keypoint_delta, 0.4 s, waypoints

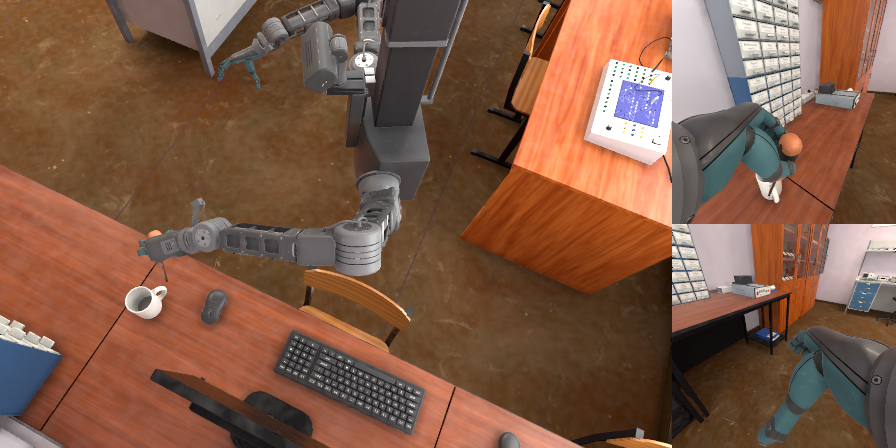R -297 1247 1121, -18 85 -50, -98 -10 17, 96, tips 15 -22 117, 21 116 118, 4 116 120, -12 117 116. L -424 1094 435, -43 84 34, 84 24 48, 26, tips 15 -27 124, 24 -68 125, 6 -68 125, -10 -43 56. Camera 1388, 4 91 41, 100 -4 0

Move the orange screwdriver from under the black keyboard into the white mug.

Rt501499499i500500500m500500500r500499500 L459500479490497494514503510t501478493i498512497m500511496r500501500
